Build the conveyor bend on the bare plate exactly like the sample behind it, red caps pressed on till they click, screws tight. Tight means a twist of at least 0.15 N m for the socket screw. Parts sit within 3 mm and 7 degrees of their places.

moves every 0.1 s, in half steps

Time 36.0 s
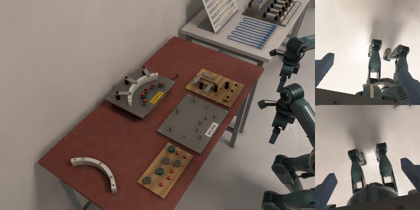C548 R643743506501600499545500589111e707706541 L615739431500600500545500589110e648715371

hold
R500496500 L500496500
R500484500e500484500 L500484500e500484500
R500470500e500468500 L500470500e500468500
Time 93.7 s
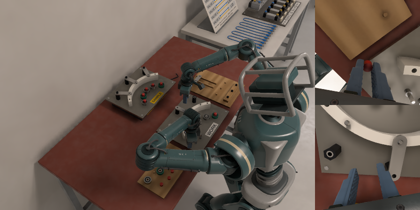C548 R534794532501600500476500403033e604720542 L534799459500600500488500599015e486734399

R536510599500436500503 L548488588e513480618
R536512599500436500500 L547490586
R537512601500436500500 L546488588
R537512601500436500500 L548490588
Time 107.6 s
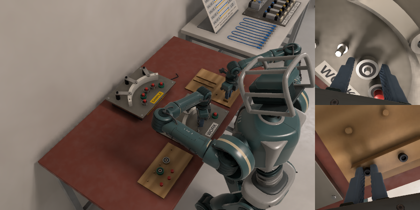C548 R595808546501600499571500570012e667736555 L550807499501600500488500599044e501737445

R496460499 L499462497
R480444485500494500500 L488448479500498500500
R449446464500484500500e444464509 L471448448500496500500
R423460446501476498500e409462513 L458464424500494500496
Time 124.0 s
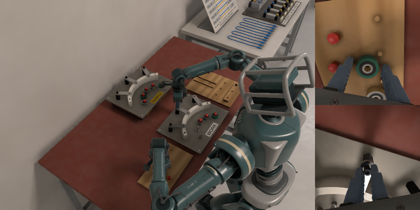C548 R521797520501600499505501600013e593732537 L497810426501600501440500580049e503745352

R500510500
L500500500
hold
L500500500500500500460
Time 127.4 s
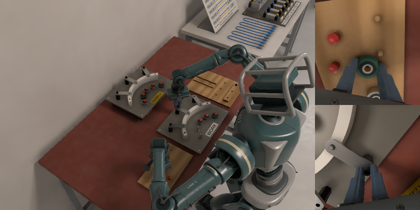C548 R521798520501600500401501485013e590716528 L497810426500600501440499580033e503745352

R502504501501610498500
R502504501500608500500e501502503
R502504501500608500500e502504505
R502504501501608498500
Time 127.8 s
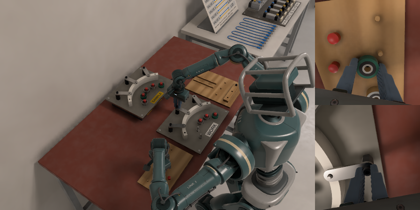C548 R521798520501600500421501562013e590716528 L497810426500600501440499580033e503745352

R502506501501602498500
R502504501500566500500
hold
hold
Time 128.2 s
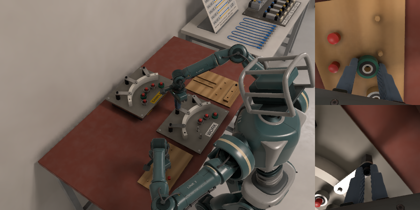C548 R521798520500600500450501587012e590714526 L497810426500600501440499580033e503745352

R502504501501500498500
hold
hold
R502504501500500500510
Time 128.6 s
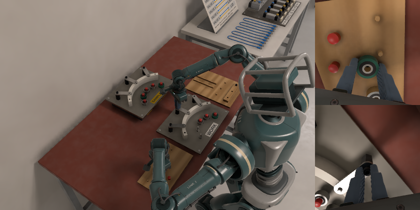C548 R521798520501600500451500587013e589714526 L497810426500600501440499580033e503745352

R502504501500500500509
hold
hold
R500496500 L500496500
R505476504500494500500 L499478502
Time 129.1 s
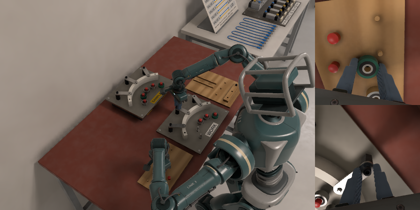C548 R521799520501600500451501587021e590714526 L497810426500600501440499580033e503745352

R512456508500482500500 L504456506
R535460520500450500500 L523446527
R559478533501420498500 L541448552
R571494541501404498500 L555466569e454470573
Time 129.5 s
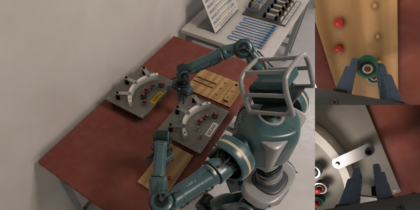C548 R528791525501600500423501564021e598710532 L501800432500600501440499580033e499742357

R573504540500400500500 L563486576e451466593
R571506539500400500500 L565496577e456468603
R571506539501400498503 L564496579e463472608
R571508539501400498500 L562496578e474472614
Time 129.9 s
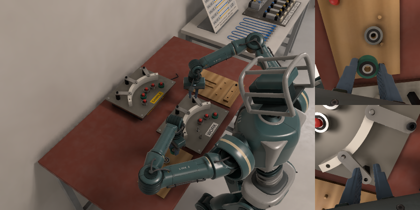C548 R544792533501600501400501493023e613710543 L515797449500600500440500580033e489735379

R571508539501400498500 L564496579
R571508539501400498500 L564496579
R571506541500400500500e577516528 L564496579
R571506541500400500500 L564496579
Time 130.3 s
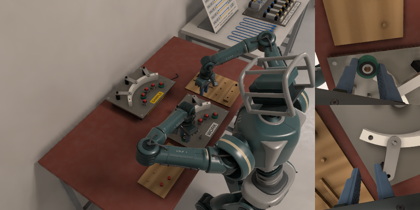C548 R560794542500600501432501426024e631714551 L529796467501600500440500580033e487731406

R571506539501400498500 L565496577
R571508539501400498500 L561498576
R571506539501398498500 L558500572
R571506539501400498500e578522501 L545508553e527498570
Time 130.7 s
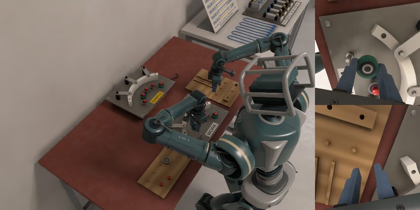C548 R574795550500600501492500400024e648720555 L541796481501600500440500580033e493730429

R572508542500400500500e577522497 L529516533
R571506541500398500500e576526494 L512512515
R571506539501398498503e573528491 L502504505
R571506539501398498500e572534488
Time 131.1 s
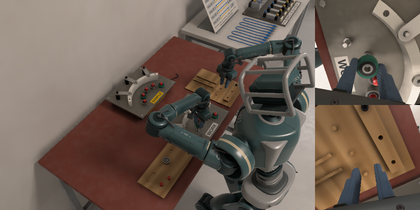C548 R592797560500600500571500429027e665726554 L547798488501600500440500580033e495730435

R571508539501400498500e566544487
R571508541501402498500
R567510538501406498500
R550516528501428498500
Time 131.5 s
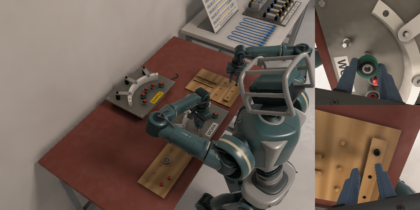C548 R608799568500600499600500495027e679735550 L547798488501600500440500580033e495730435

R532522517501454498500
R516516510501478498500
hold
hold
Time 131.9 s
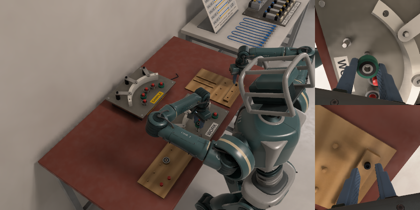C548 R612802570501600499599499516027e682737549 L546798488501600500440500580033e495730435

R498500499500500500500
hold
R500502500 L500502500
R500512500 L500510500
R501524498 L501518498
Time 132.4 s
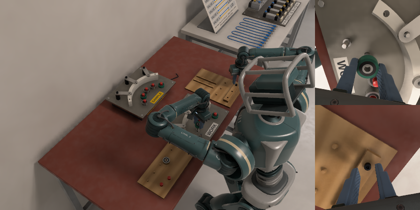C548 R612804570501600499599499516027e682737549 L546800488501600500440500580033e495731435

R501528498 L500518500
R500524500 L502516501
R500514500 L500526500
R500504500 L500536500
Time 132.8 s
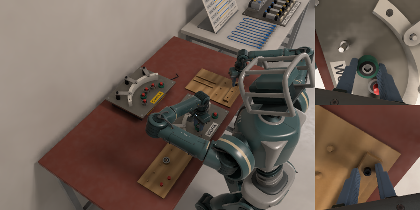C548 R612808570501600499599499516027e681738549 L546805488501600500440500580033e495733435

L500526500
L500510500
R500500500500500500473 L500502500
hold
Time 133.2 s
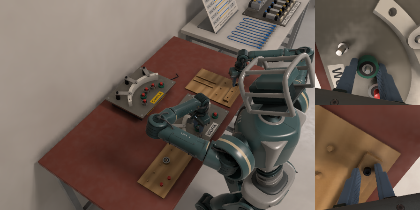C548 R612808570501600499599499516021e682738549 L547807488501600500440500580033e495735436

hold
hold
hold
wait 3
L500502500500500500511
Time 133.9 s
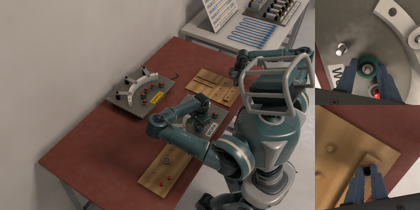C548 R612808570501600499599499516012e681738549 L547807488501600500440500580033e495735436

hold
hold
hold
L501488498
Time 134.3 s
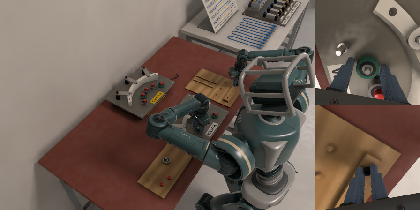C548 R612808570501600499599499516012e681738549 L547807488501600500440500580044e495735436

L499464497
L487450481500502500500
L474450453500506500500
L461466430500510500496
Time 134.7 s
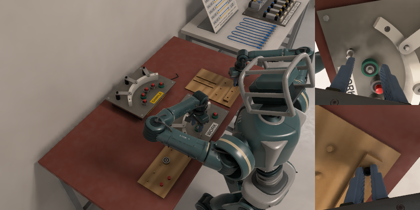C548 R612808570501600499599499516012e682738549 L544798483501600501442500581044e493731429

L452488418500512500500e473490404
L449502413500512500500
L451506409498512499500
L449508409497514501496
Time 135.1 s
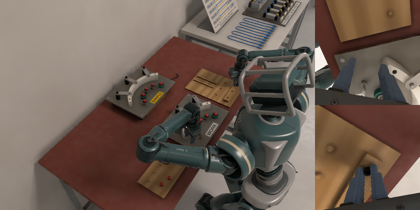C548 R612808570501600499599499516012e682738549 L533797464501600501449500586040e487731405

L448508410499514502500
L450506411499512502500
L451506409498512499500
L450506411498512499497
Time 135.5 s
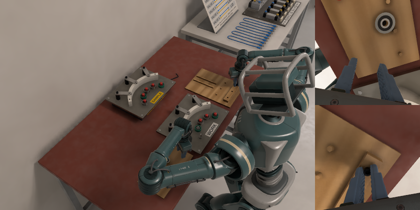C548 R612808570501600499599499516012e682738549 L521799442501600502460499591033e490737376

L450506411497512501500
L452508412497514501500
L449510413498514499500
L457514426498510499497
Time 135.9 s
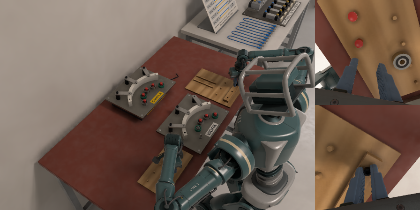C548 R612808570501600499599499516012e682738549 L511801423501600501469499595030e505745349

L471520450497506501500
L484518473
L493508489
hold
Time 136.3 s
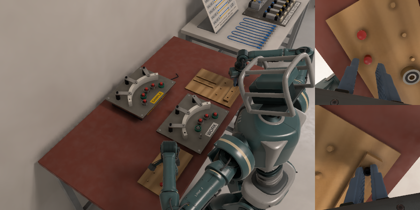C548 R612808570501600499599499516012e682738549 L508804417500600500470500596030e512747342

hold
hold
L499514502
L500526500
L500530500500502500500
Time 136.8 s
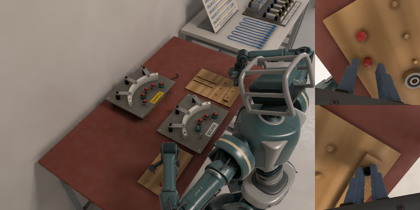C548 R612808570501600499599499516012e681738549 L508807417500600500471500596030e512747343

L498526499
hold
L500504500
hold
L500500500500500500470
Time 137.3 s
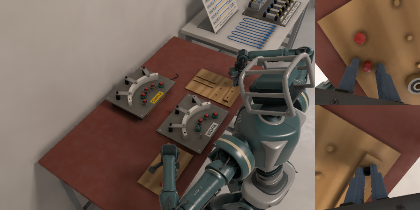C548 R612808570501600499599499516012e681738549 L507810417500600500471500596030e511747343

hold
hold
hold
hold
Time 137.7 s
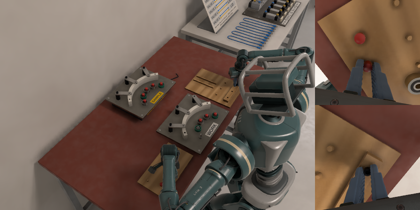C548 R612808570501600499599499516012e681738549 L507810417500600500471500596015e511747343

hold
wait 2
L503478503
L506458513
L521454539
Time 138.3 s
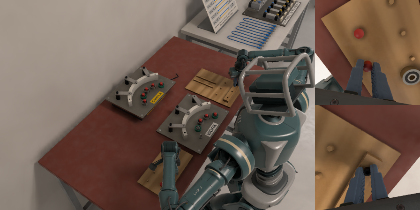C548 R612808570501600499599499516012e681738549 L509804420500600501471500596015e511746344

L537462565
Re498500499 L546476581500500500500e425464597
L549486586
L548490588
